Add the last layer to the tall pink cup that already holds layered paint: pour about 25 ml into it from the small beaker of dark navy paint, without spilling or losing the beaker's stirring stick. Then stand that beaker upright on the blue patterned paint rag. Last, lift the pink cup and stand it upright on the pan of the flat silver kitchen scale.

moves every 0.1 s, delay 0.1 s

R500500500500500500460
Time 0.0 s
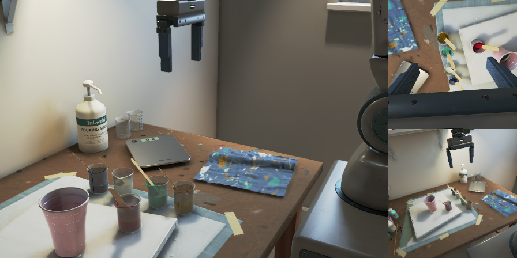C521 R496548458499600500452500412110e577470431

R499501501500499500460
R497503503500497501465
R494508507499494503500
R490512511498490504500
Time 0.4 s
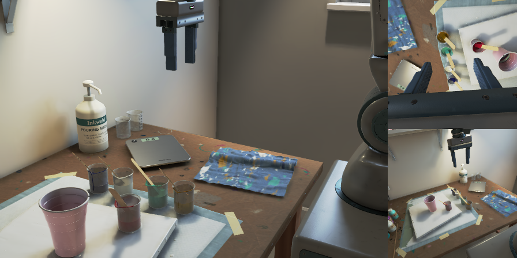C521 R495549459498600500455499411066e577470432

R487516515497486505500
R483519518497484507500
R482521519497482508500
R482521520497482508500
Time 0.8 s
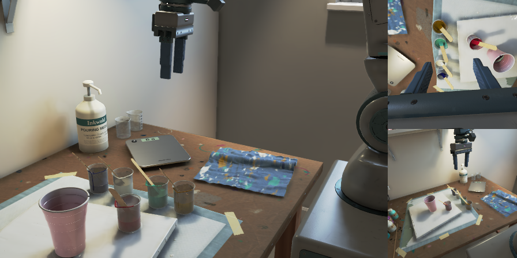C521 R489556465491599495473493404066e572471435

R482521520497482507500
R482521520497482507500
R482520519497481508500
R482520519497482508500
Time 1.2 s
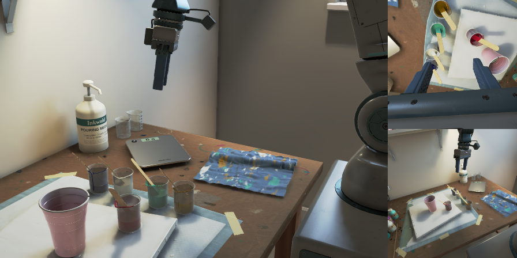C521 R482564473483598487500487401066e565474443

R483521519497482508500
R482521519497482508500
R483521519497482508500
R483520519497482508500
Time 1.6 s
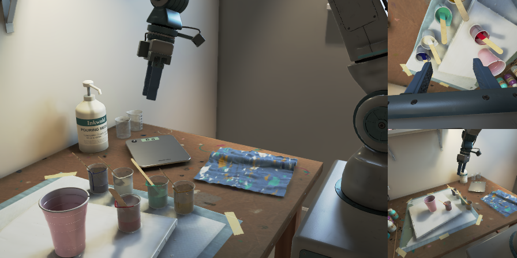C521 R474573481477595478527485405066e558479453

R483521519497482508500
R483521519497481508500
R483521519497481508500
R484520519497482508500
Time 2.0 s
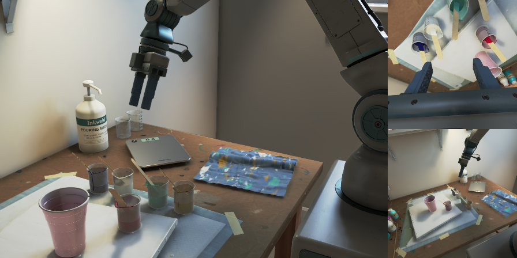C521 R467581489475591468553485416066e551488467

R484520518497482508500
R484520519497482508500
R484521519498482508500
R484521519498482508500
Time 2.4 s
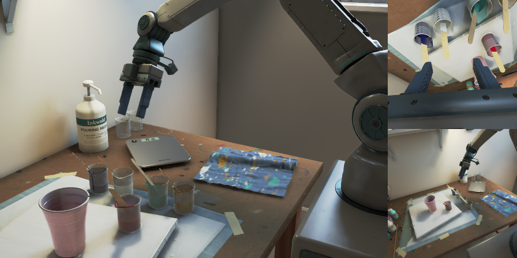C521 R461589497475587457574488434066e545501480

R484521518497482507500
R483521519497482507500
R480526517497483507500
R476533513497484507500
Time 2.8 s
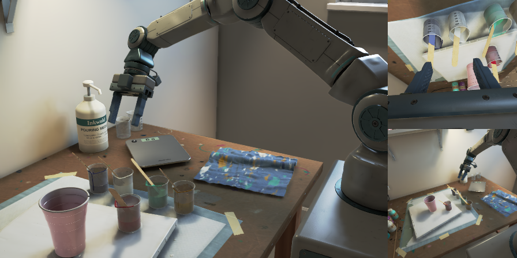C521 R454598505479583448589495455066e538519490

R474538507498487506500
R475537501499492504500
R480528497
R486518496
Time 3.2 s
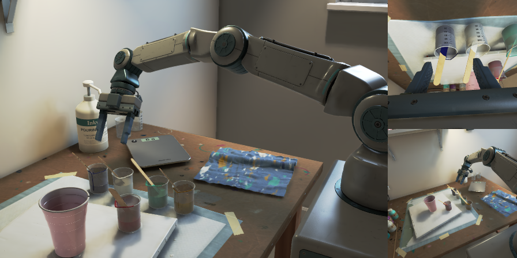C521 R444613506483580442596500471066e526546491

R493509498
hold
R499500500
hold
R500500500
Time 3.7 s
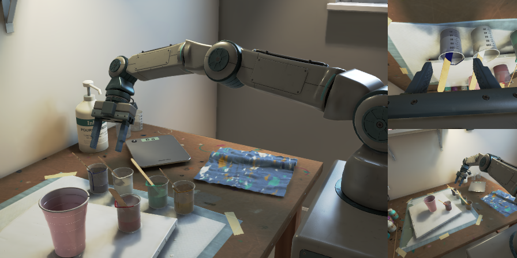C521 R441616505482580442595500470066e522554489

R500500500500500500497
R500502499
R498506496
R496513492
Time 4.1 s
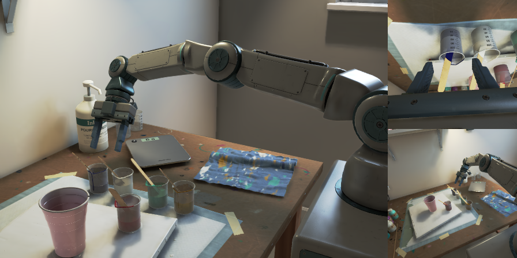C521 R441617505482580443595500470063e522555489

R494520488
R493525485
R494527484
R494525484
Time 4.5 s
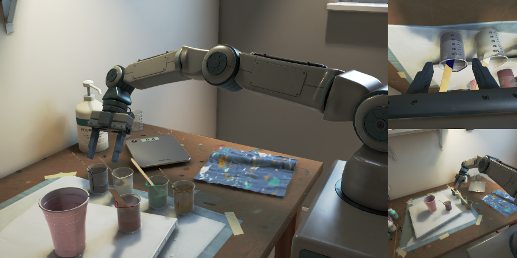C521 R439624501482580442595500470063e521557488

R495522485
R496518487
R497513491
R498507495
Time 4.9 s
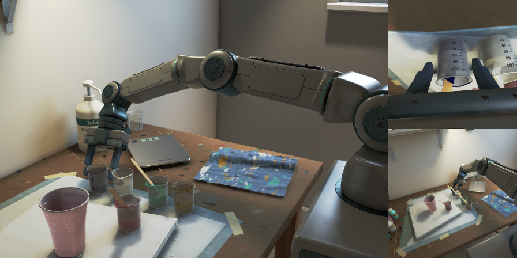C521 R437633495482580442595500470063e519559487

hold
R500500500
hold
R500500500500500500497
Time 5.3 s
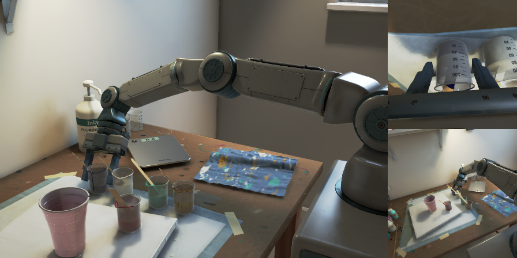C521 R436635494482580442595500470063e519560486

R500500500500500500496
hold
R500500500500500500497
hold
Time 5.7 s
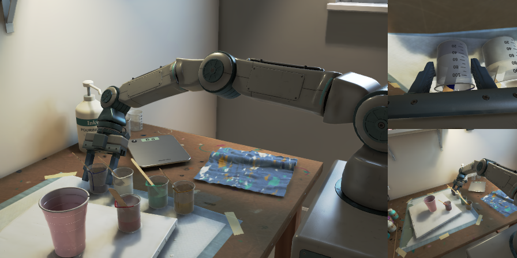C521 R436635494482580442595500470056e519560486

R500499500500500500497
hold
R500500500500500500497
hold
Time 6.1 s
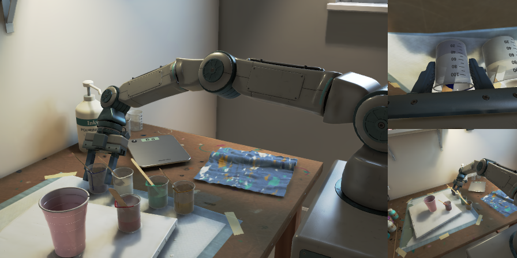C521 R436635494482580442595500470052e519560486

hold
hold
hold
R500495499
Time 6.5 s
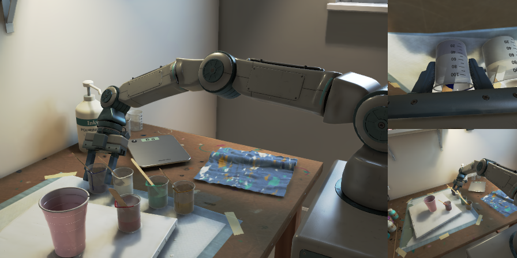C521 R436635494482580442595500470052e519560486

R499489498
R497476495
R496467493
R495459491
